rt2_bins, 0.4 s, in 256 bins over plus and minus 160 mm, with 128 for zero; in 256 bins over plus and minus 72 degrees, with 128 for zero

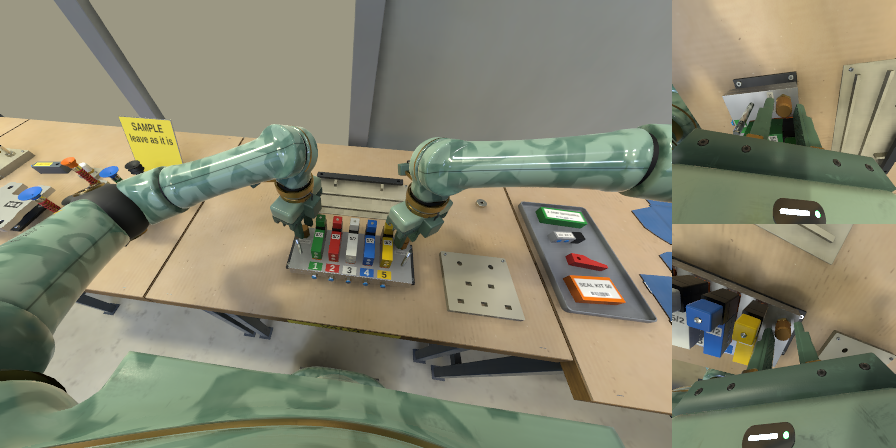R 437 -113 65, 0 0 -100, 57 -82 0, 29. L 439 121 65, 0 0 -100, 94 -35 0, 29. Base. Camera 157 9 496, 57 7 -82, 13 -99 0

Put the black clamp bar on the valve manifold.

0 128 128 162 128 128 128 189 128 128 163 128 128 141 189 128 128 128
